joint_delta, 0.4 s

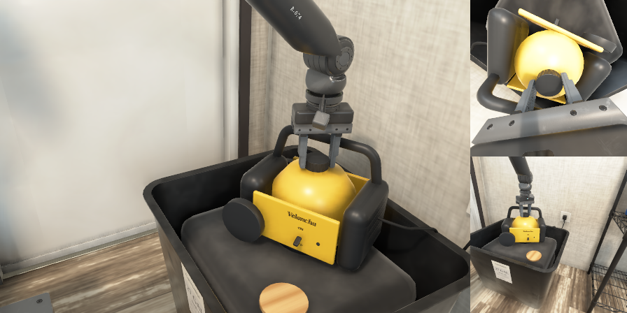R joints -8 86 -2 45 3 49 -59, 796 88 317, 1 0 -100, -90 43 -1, 49. Camera 285 -517 758, 41 77 -49, 88 -47 1

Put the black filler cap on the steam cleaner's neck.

R466500420509604499941494
